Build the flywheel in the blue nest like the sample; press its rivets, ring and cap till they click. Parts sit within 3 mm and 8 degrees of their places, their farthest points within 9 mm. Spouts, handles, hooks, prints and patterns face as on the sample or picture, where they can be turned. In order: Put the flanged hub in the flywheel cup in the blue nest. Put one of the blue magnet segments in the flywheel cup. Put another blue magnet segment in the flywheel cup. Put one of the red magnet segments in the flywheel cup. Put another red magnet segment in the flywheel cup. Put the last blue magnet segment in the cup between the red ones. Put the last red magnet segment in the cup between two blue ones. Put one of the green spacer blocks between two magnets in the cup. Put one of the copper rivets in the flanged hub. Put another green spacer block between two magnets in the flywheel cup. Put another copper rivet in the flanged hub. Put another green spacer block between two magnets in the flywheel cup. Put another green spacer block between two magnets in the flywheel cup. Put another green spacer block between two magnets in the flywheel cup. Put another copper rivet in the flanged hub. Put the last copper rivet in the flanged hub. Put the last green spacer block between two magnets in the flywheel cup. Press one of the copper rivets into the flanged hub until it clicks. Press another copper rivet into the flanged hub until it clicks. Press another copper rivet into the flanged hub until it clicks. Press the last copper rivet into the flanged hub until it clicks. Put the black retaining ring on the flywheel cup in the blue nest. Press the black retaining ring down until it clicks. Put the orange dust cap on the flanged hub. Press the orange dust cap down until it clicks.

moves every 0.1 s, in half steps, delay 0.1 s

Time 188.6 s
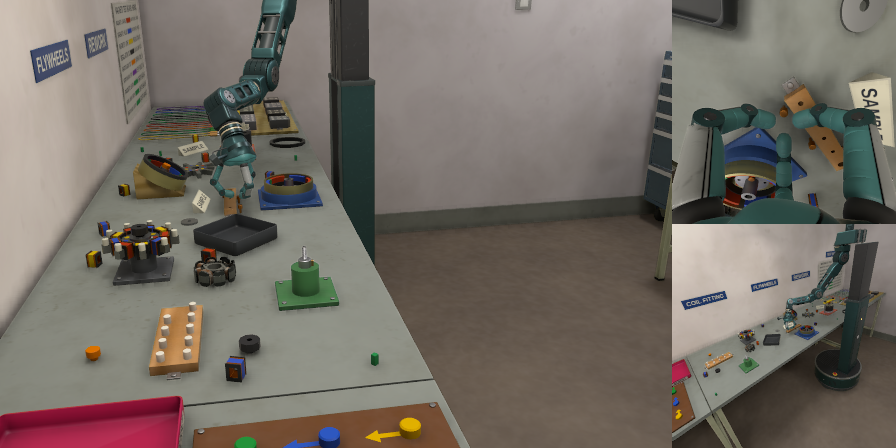C520 R435627645500600500443500582022t500481636i517510637m483510636e445559722

R500526500
R500520500
R500514500
hold
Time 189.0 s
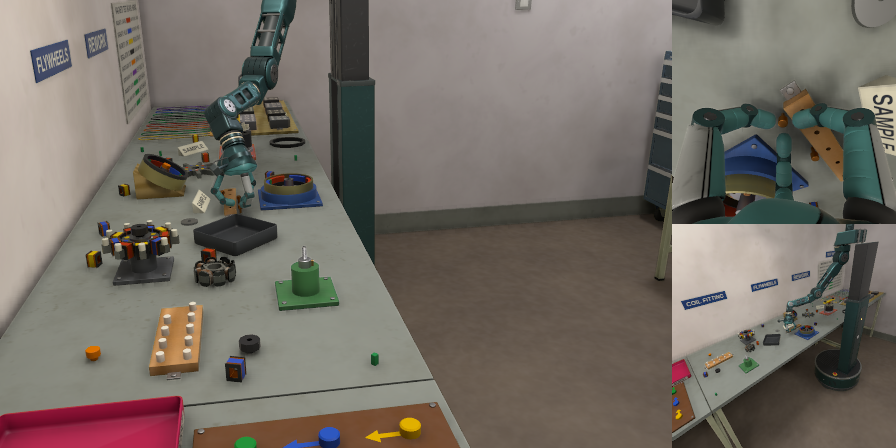C520 R435632645500600501443499582022t500481636i517510637m483510636e444557720

R500502500
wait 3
Rt500504500i496497500m504498500
hold
Rt500504500i495497500m504498500
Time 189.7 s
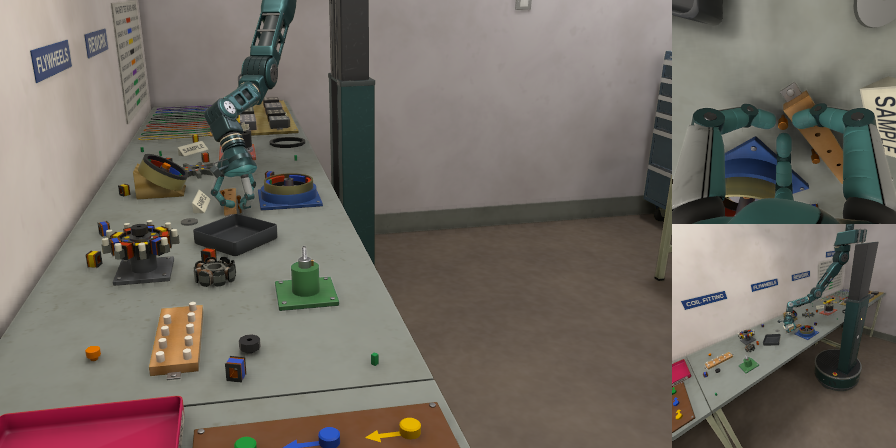C520 R435633645500600500443499582021t500482636i516509637m484509636e444557719

Rt500504500i495497500m504498500
Rt500504500m504498500
Rt500500499i498499498m501499499
Rt500502498i496498496m504498497
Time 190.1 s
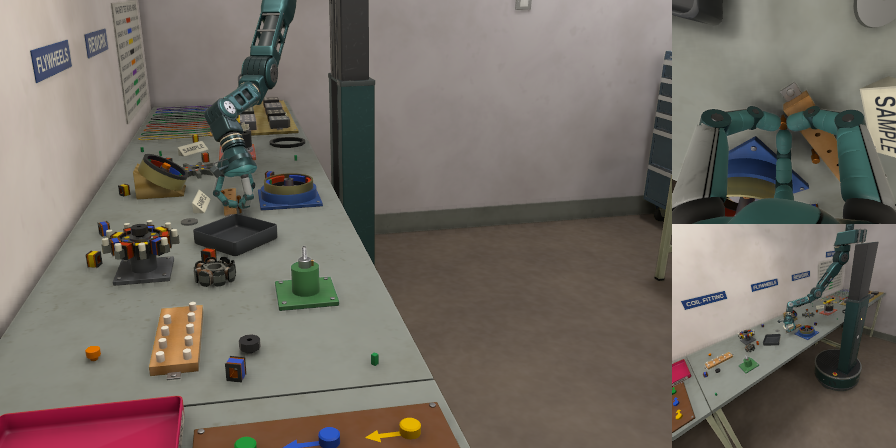C520 R435633645500600500443499582009t500487636i510506637m489506636e444557719

hold
hold
Ri496498498m504498498
Rt500503499
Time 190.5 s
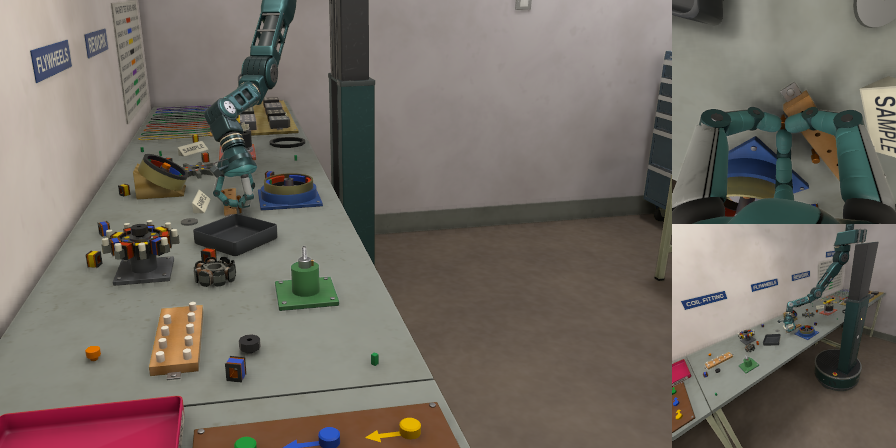C520 R435633645500600500443499582007t500487635i509505635m490506635e444557719

Ri495497497m505497497
Rt500504498i494497496m506497496
R500490500
R501470502
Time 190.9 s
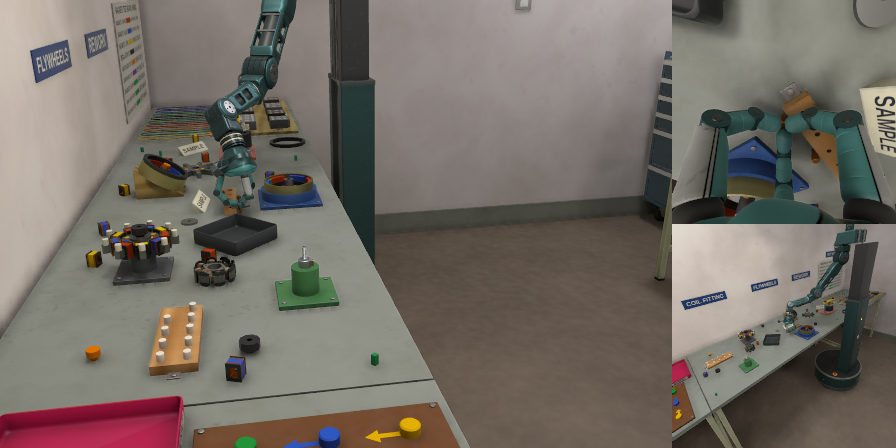C520 R435633645500600500443500582006t500487636i509505635m490506636e444557719

R509444507500498500500
R527426519499492498500
R546426533497486497500
R565442546497482497500
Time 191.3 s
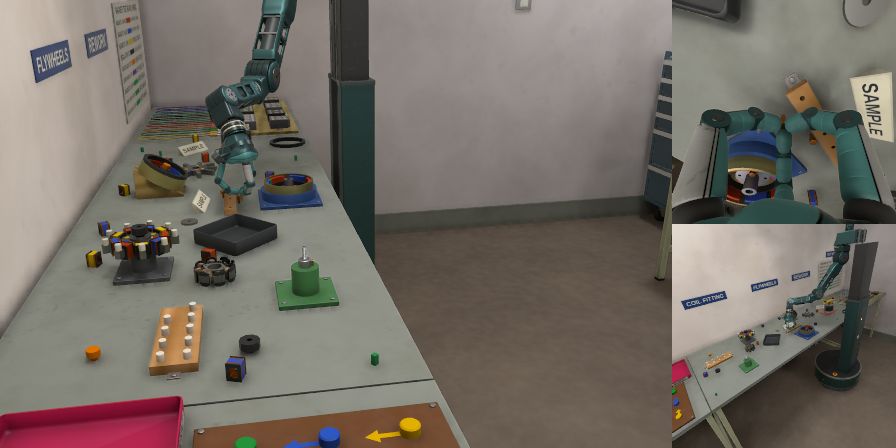C520 R437623646500600500441500581006t500487636i509505635m490506636e446560724

R577464554498478494500
R585484557498476494500
R588498560498476494500
R588502560496476495500
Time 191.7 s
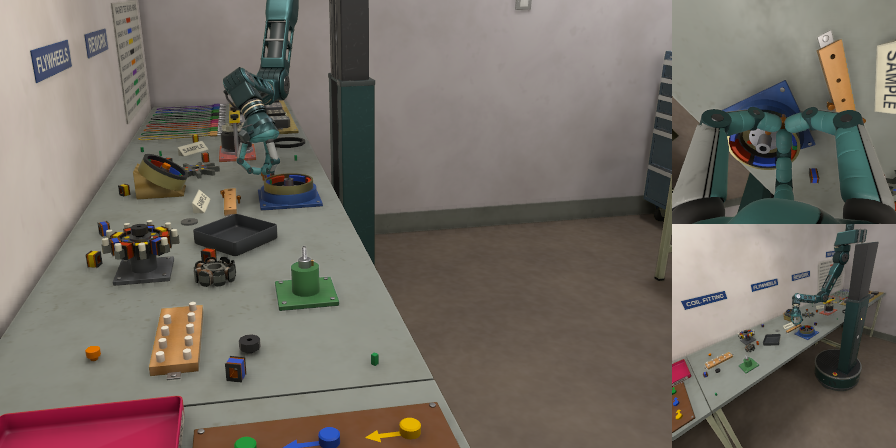C520 R452614656503600497430504571006t500487636i509505635m490506636e452568734

R576504552496478495500
R556510539498484496500
R533514523498490496500
R514508507499496498500
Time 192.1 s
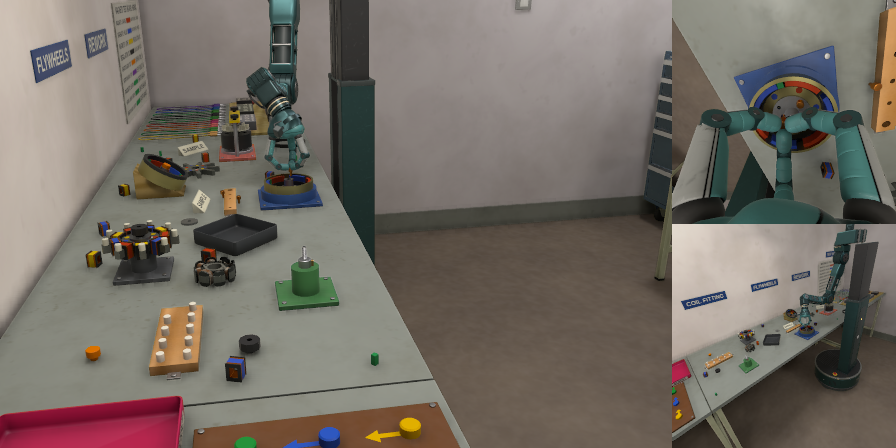C520 R468615667506600495420508560006t500487636i509505635m490506636e458572745

hold
hold
hold
hold
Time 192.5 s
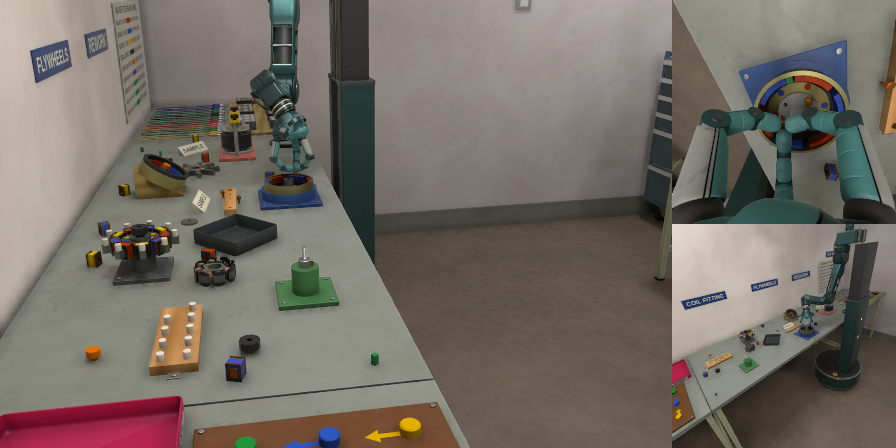C520 R470616668507600495419509558006t500487636i509505635m490506636e458573746

R498514501
R498526501
R498532501502500499500
R498530501
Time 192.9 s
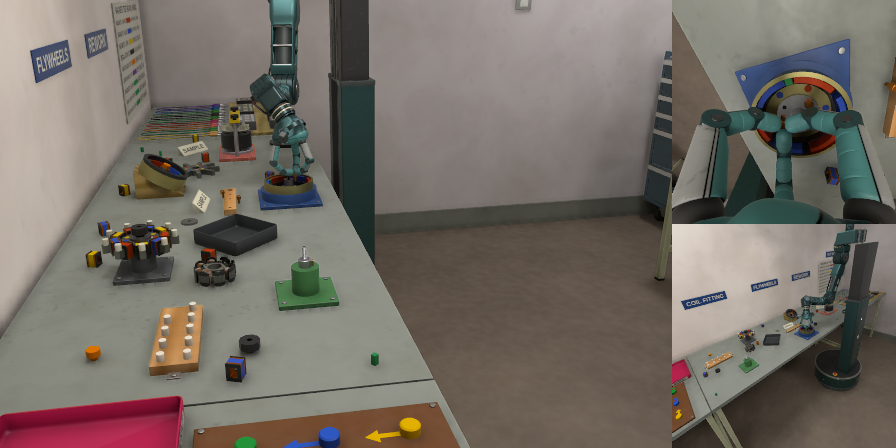C520 R470620668507600495419509558006t500487636i509505635m490506636e458573746

R500522500
R500514500
R500506500
hold
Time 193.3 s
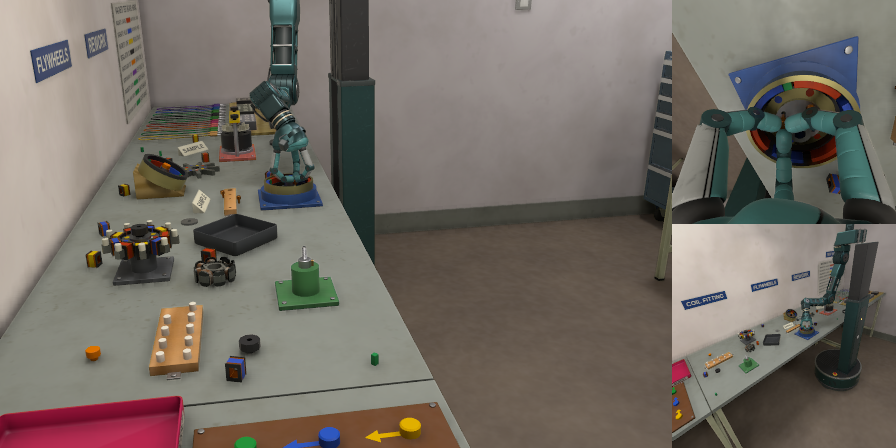C520 R470624668507600496419508558006t500487636i509505635m490506636e458573746

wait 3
R500504500497500499500
R500506500
R498508501
R498510501
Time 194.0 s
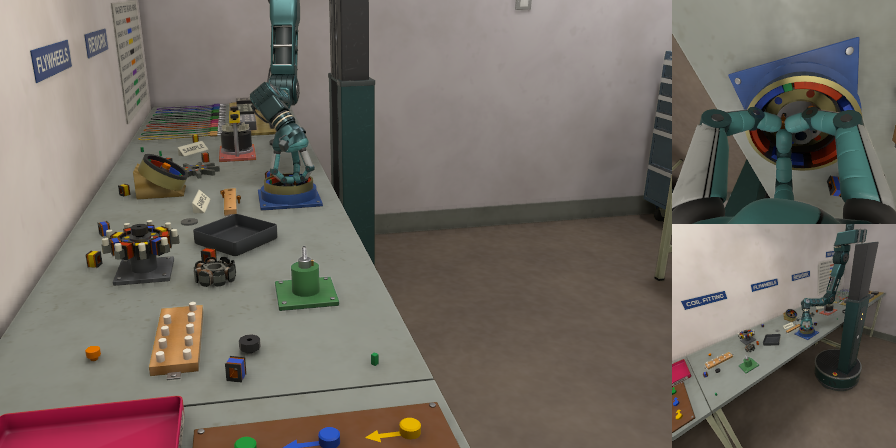C520 R470624668508600494419509558006t500487636i509505635m490506636e458573747

hold
hold
hold
Rt500503498i496498497m505498497
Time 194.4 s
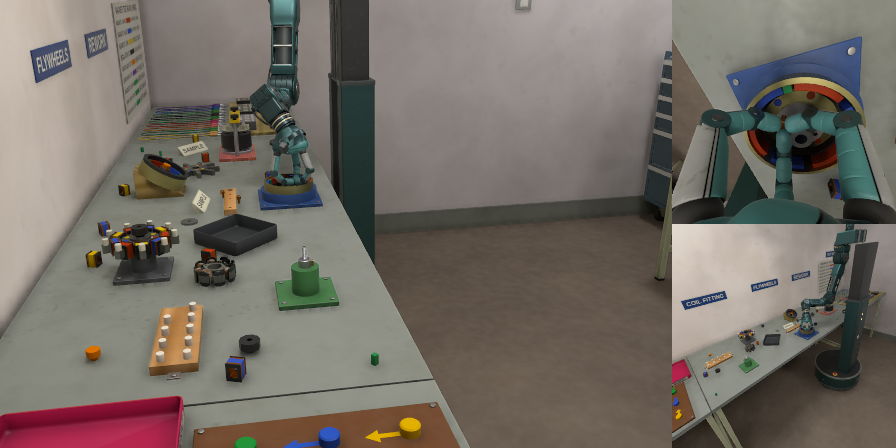C520 R470626668508600495419509558006t500487636i509505635m490506636e458573747

Rt500501499i499499499m502499499
Rt500499500i501500500m499500500
Rt500498500i501501500m499501500
Rt500497500i502501500m498501500
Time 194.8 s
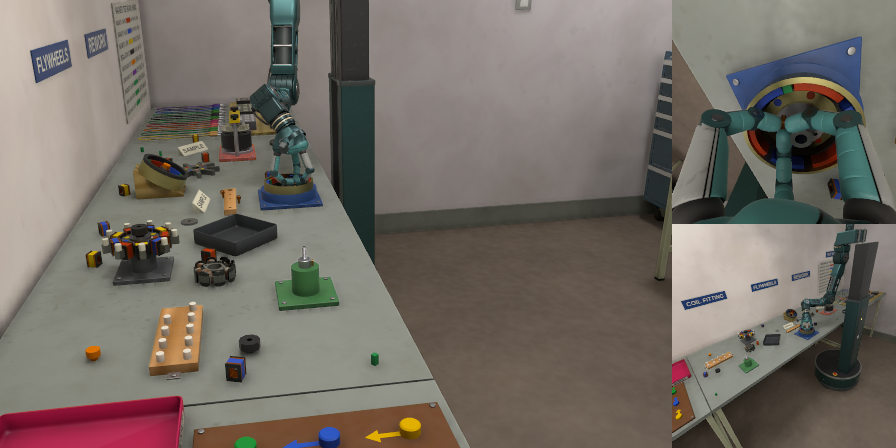C520 R470626668508600495419509558007t500487636i509505635m490506636e458573747

Rt500498500i503501500m497502500
hold
hold
Ri502501501m498501501
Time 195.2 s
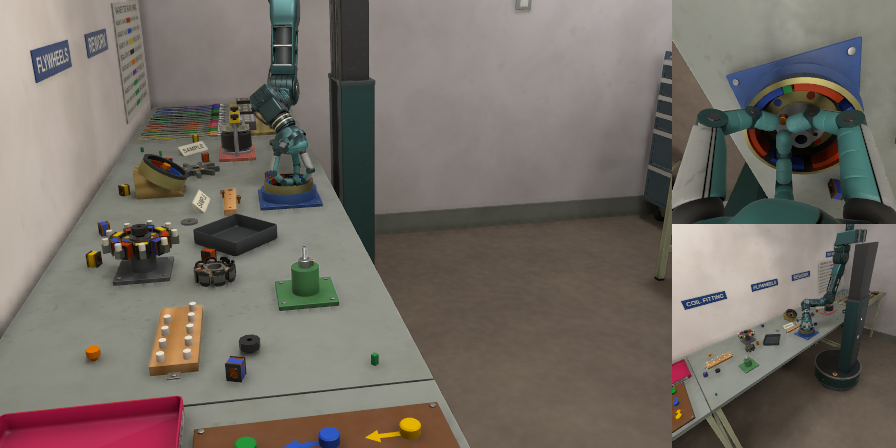C520 R470626668508600495419509558012t500485636i511506635m488507635e458573747

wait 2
R493478499500496500500t500496501i506503501m495503501
R481456495499492503500i507504501m494504501
R447448488499480503500i507504501m494503501
R414456482499468503500i502501500
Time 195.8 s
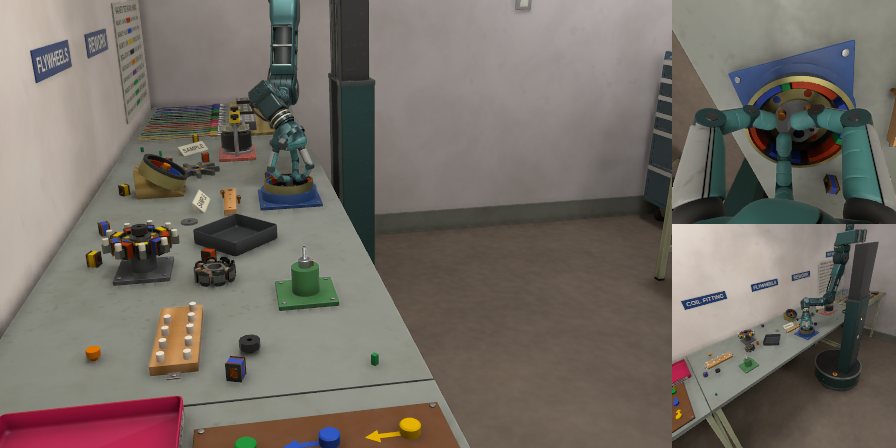C520 R468621668507600494418509556021t500482636i516509636m483510637e458573746

R396464481498462501500t500499500i499500500m501500500
R392472485499460503500
R393476493499460503500
R393474498497460503500m501499500
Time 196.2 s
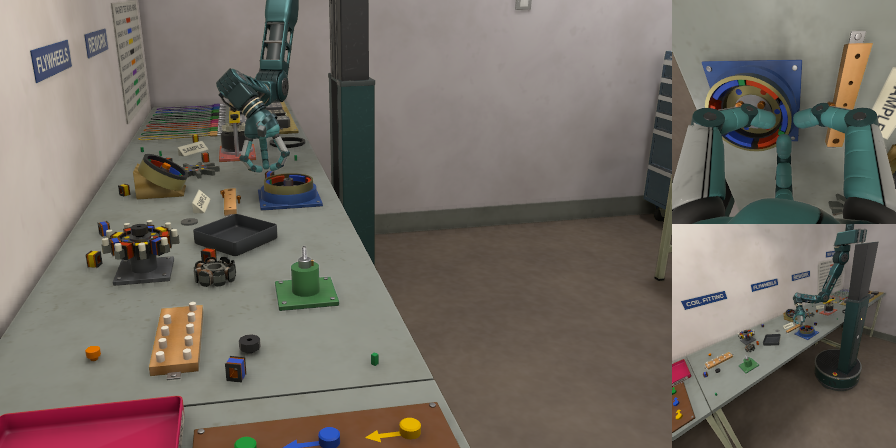C520 R449614664507600495406508534025t500480637i518510636m481511637e449568736

R389474495494466507500
R389476488491474508500
R391478483485480511500
R390480481480484515500
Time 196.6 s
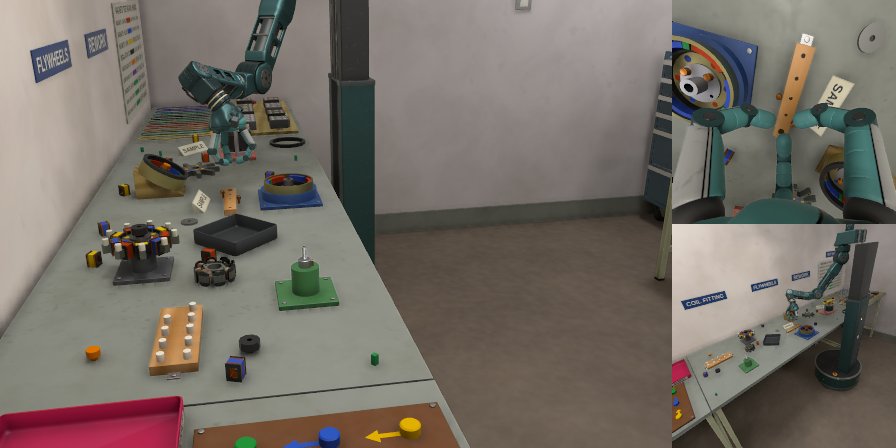C520 R426609663505600492401506510024t500480637i518510636m482510637e437560727

R389480484478486520500
R389480488480486524500
R387480495485482526500
R389484504488478529500
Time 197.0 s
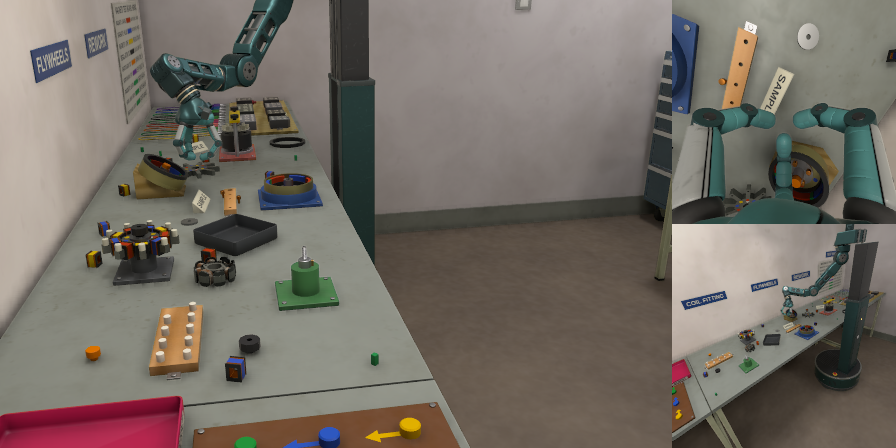C520 R403605660494597477400494498024t500480637i518510636m482510637e427555725

R393488513493476529500
R401494522495474530500
R408494528499470529500
R414496534505468526500
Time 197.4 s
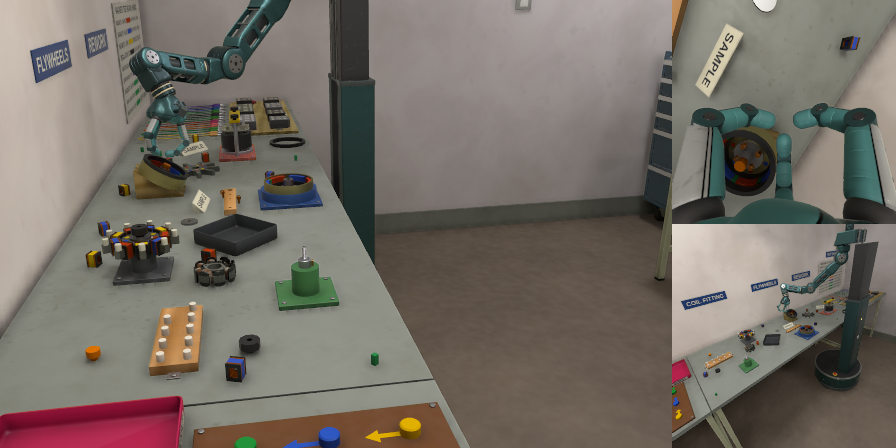C520 R380602662480593469405474483024t500480637i518510636m482510637e419549725

R419494539507468523500
R425496543509468522500
R429496547512466519500
R435496551513466516500
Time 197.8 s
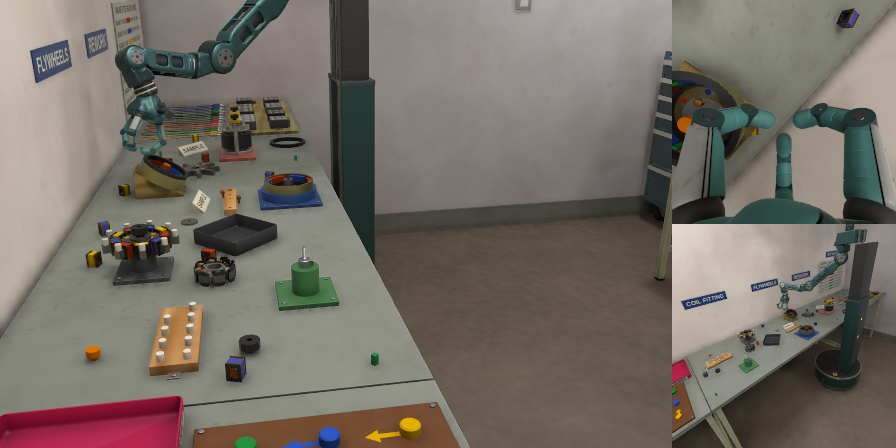C520 R362601670472590467417460461024t500480637i518510636m482510637e412545727

R439494556515466515500
R445496560517466515500
R455496554511468517500
R469496546509470520500
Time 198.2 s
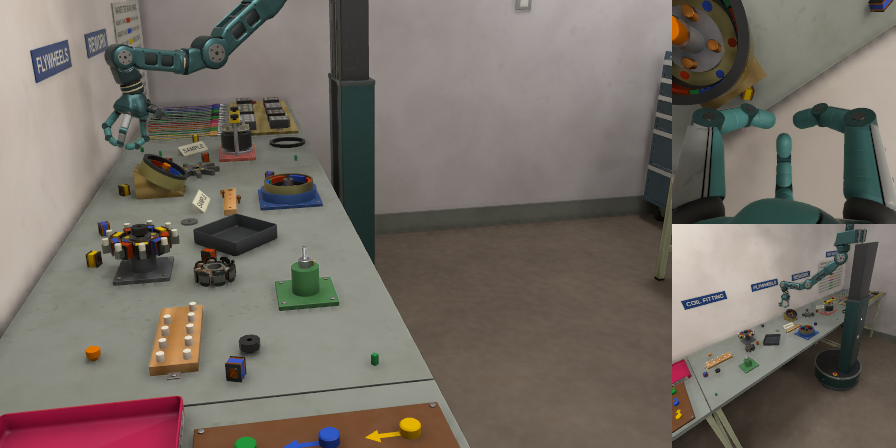C520 R349600681470590469435457438024t500480637i518510636m482510637e407542729

R483498546507470523500
R489496552509468522500
R492498562514468518500
R488496570520470516500
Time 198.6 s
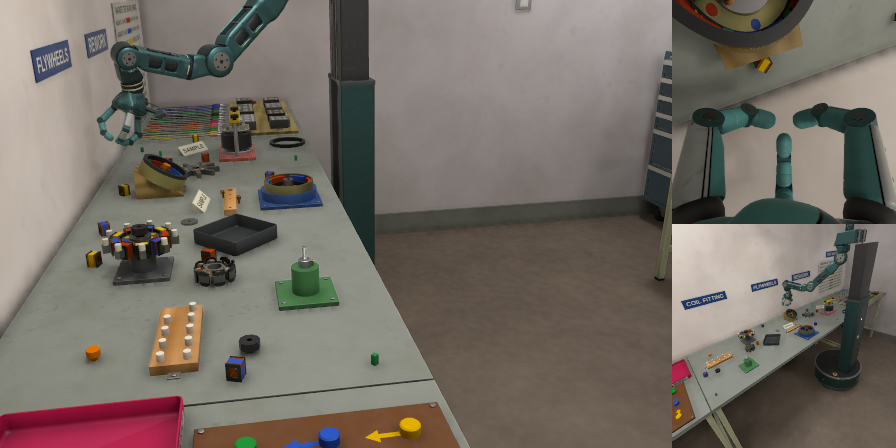C520 R344599691464587467457453423024t500480637i518510636m482510637e410550736

R487498577524470510500
R487496582526472506500
R488496590529472501500
R489496598531474496500
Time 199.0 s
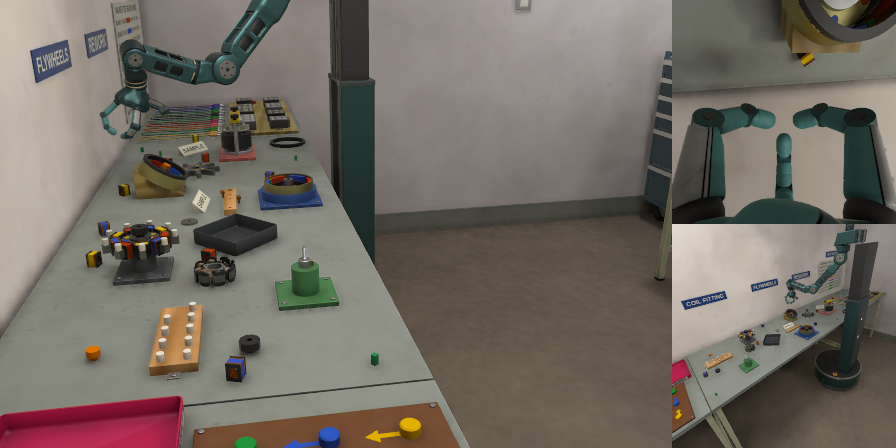C520 R342599707464589473479464409024t500480637i518510636m482510637e413556742

R489496607531478491500
R490496611529482486500
R492496614526484480500
R492494614524486475500
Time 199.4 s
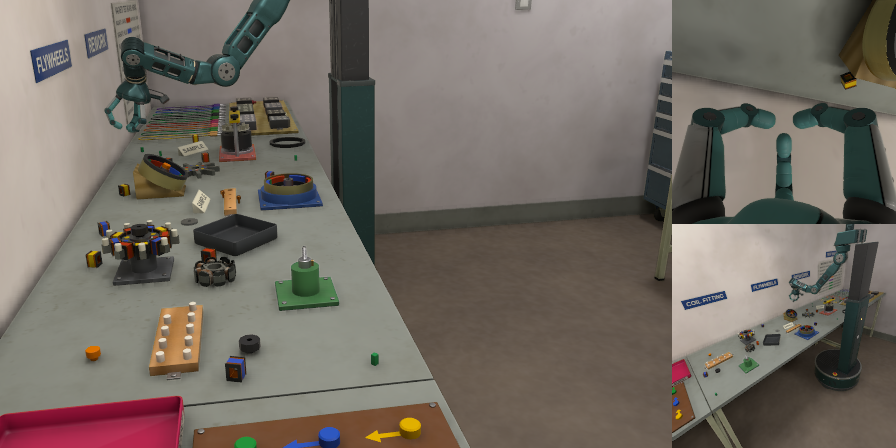C520 R340598729473595487494484401024t500480637i518510636m482510637e412557748

R494494613518490471500
R492494614513492469500
R489494613506488474500
R485494613503482481500
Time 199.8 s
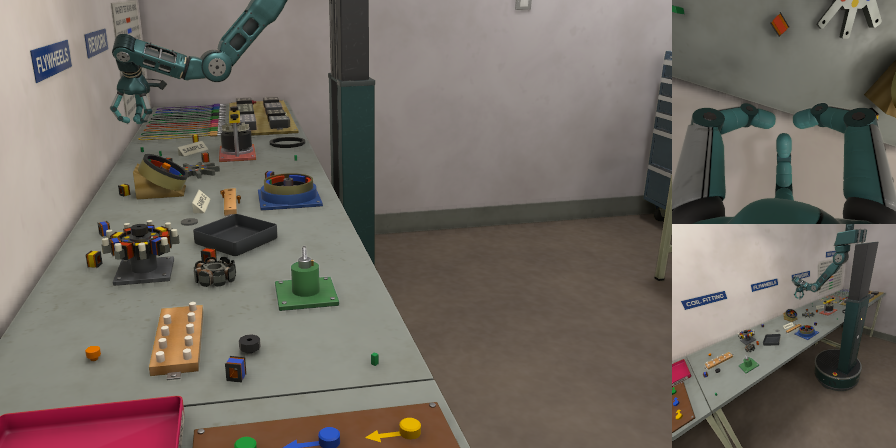C520 R339597754493600498500498400024t500480637i518510636m482510637e405554756

R480496613503474492500
R474494613502468499500
R471494612501466502500
R469494613501466502500
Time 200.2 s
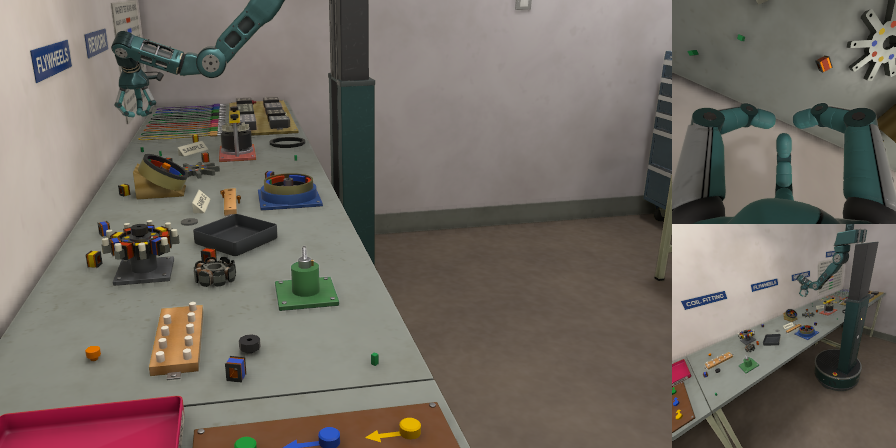C520 R335596777502600499517499402024t500480637i518510636m482510637e401553767

R464496611501468502500
R460494606502468504500
R460494606502468504500
R464494604501468502500
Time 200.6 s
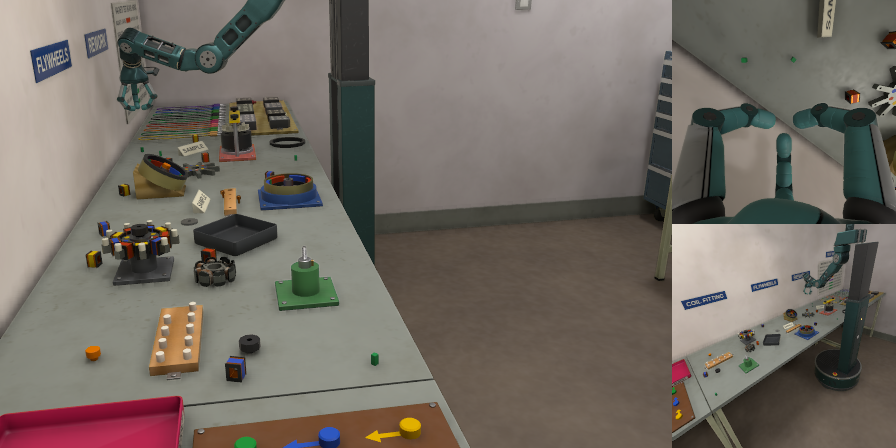C520 R328595800501600499540499408024t500480637i518510636m482510637e399550778

R480496587501474502500
R498496562501482502500
R504498531501490502500
hold
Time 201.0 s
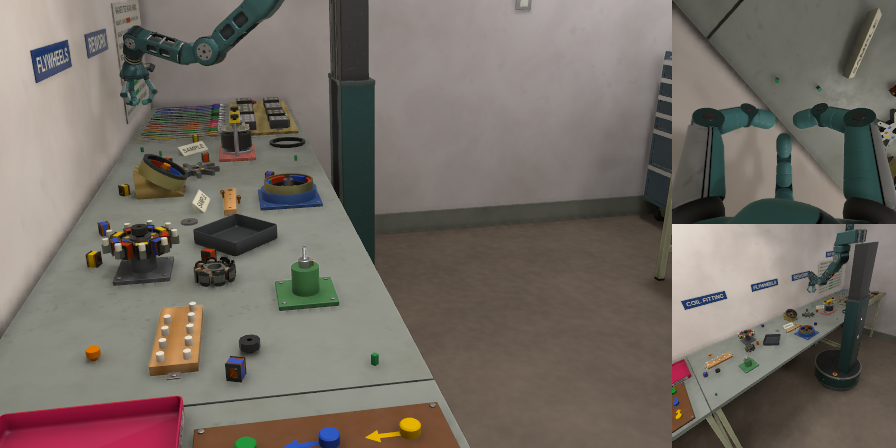C520 R324594818501600500557499417024t500480637i518510636m482510637e397546788

hold
hold
hold
hold
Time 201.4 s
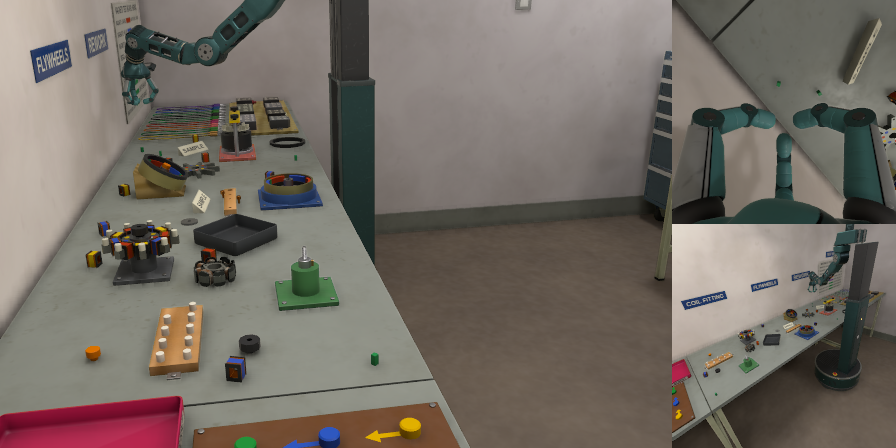C520 R324594820500600500558500419024t500480637i518510636m482510637e397546789

R500504500
R500514500e500516500
R502530499e500532500
R502544499e502544499
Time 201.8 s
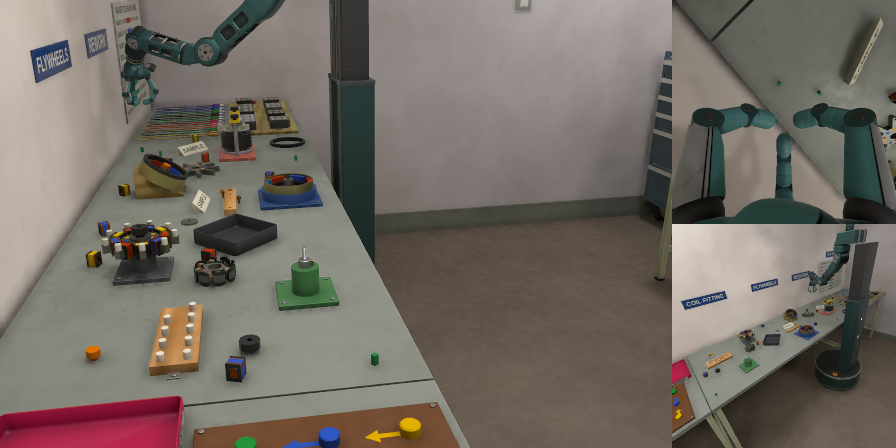C520 R324595820500600500558500418024t500480637i518510636m482510637e397547789

R500554500e502544499
R500554500e502544499
R500546500e500542500
R500540500e500542500
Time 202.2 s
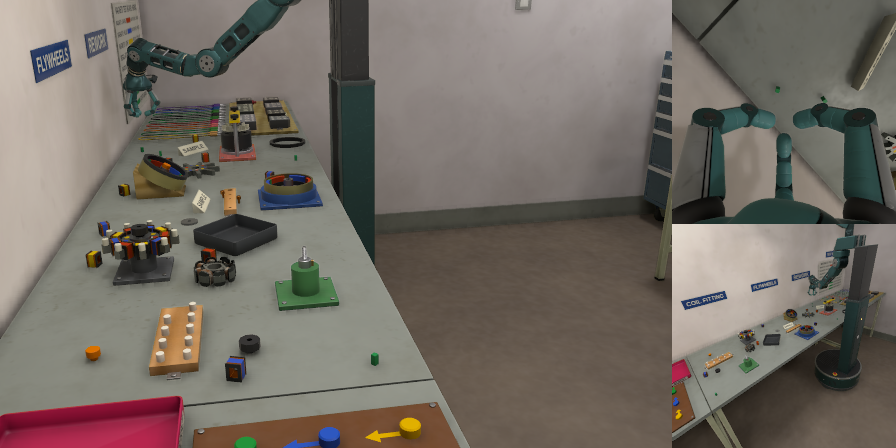C520 R324605820500600500558500418024t500480637i518510636m482510637e398556789

R500538500e500542500
R500538500e500542500
R500542500e500542500
R500542500e500542500
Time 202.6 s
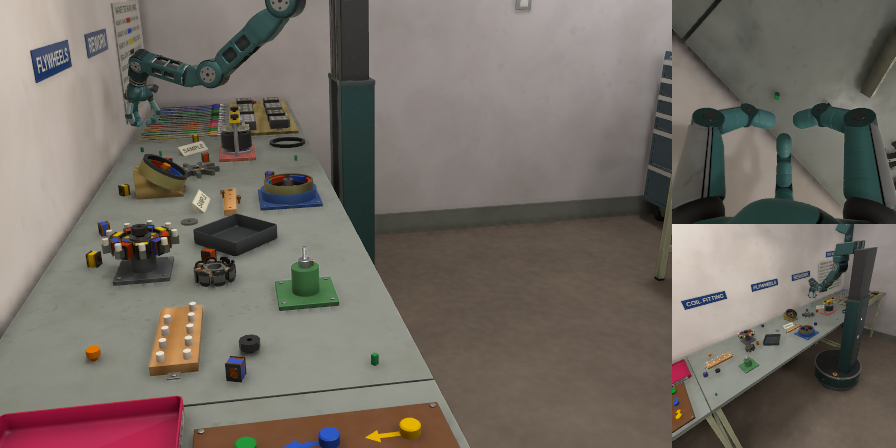C520 R324614820500600500558500418024t500480637i518510636m482510637e398565789

R500540500e500542500
R500530500e498540501
R500518500e498530501
hold
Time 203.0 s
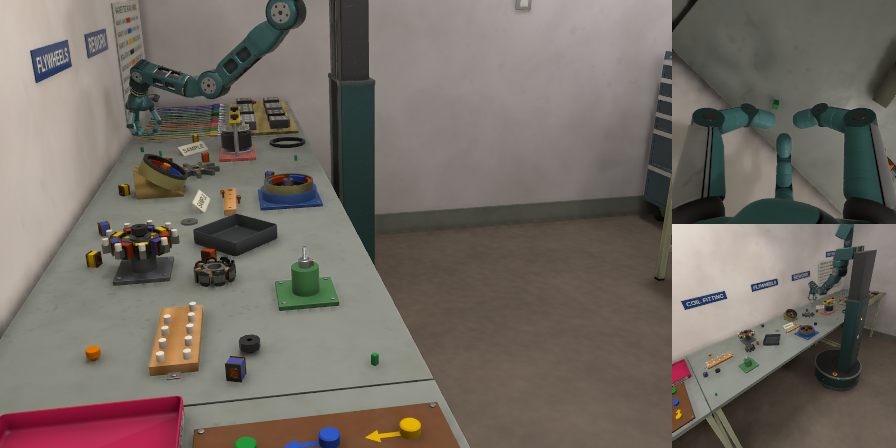C520 R324622820500600500558500418024t500480637i518510636m482510637e397574789

hold
hold
hold
R498504501500498500500
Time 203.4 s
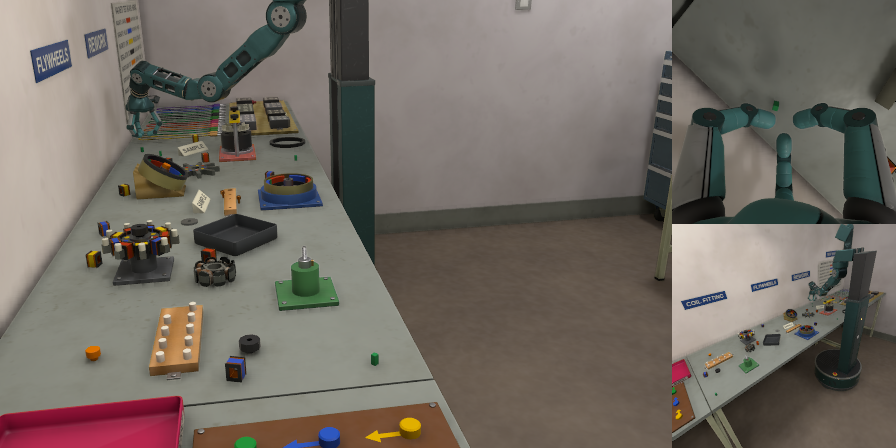C520 R324622820500600500558500418024t500480637i518510636m482510637e397575789

R492512501500486500500
R486522504500472500500
R486534504500466500500
R488542503501466502500
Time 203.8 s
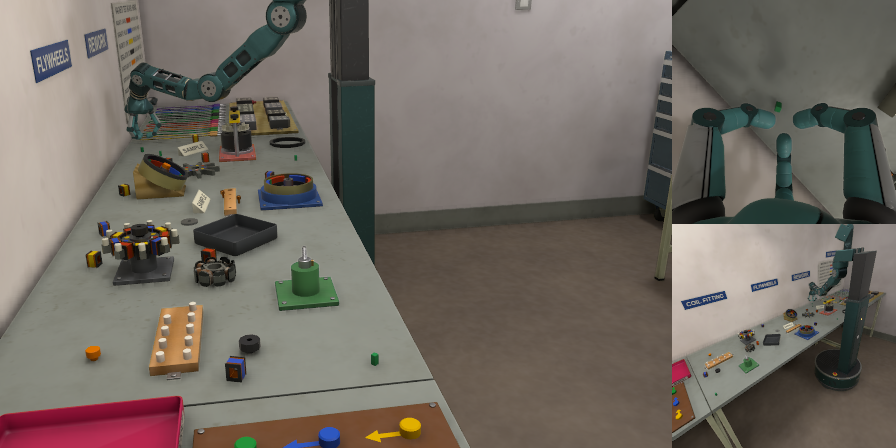C520 R323625820500600500566500425024t500480637i518510636m482510637e397575790

R494542500501478502500
R498536501
R500526500
R502518499500500500500
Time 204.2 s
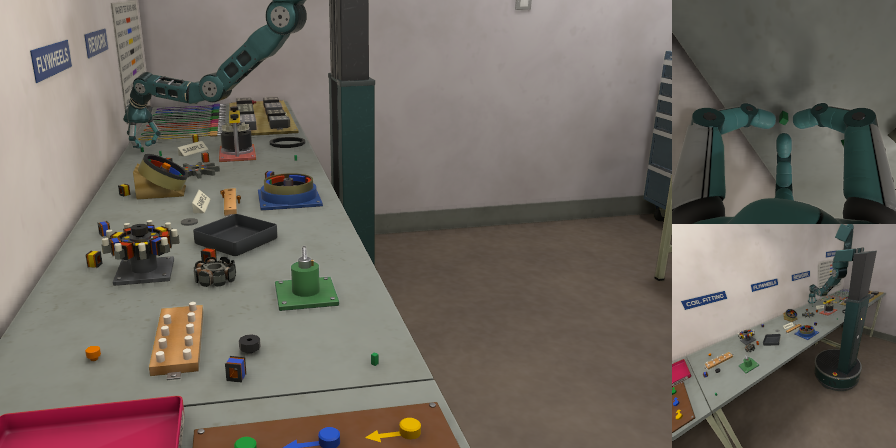C520 R321633820500600500577500436024t500480637i518510636m482510637e398576790

hold
R500502500
hold
hold
R500500500
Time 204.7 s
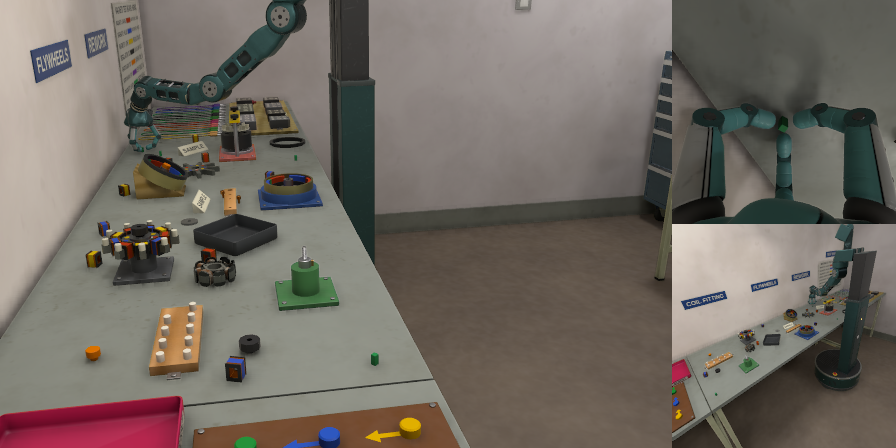C520 R321635820500600500577500436024t500480637i518510636m482510637e398576790

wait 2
Rt500505500i495497500m505497500
Ri491495500
Ri496497500m505497500
Rt500504500i495497500m505497500
Rt500504500
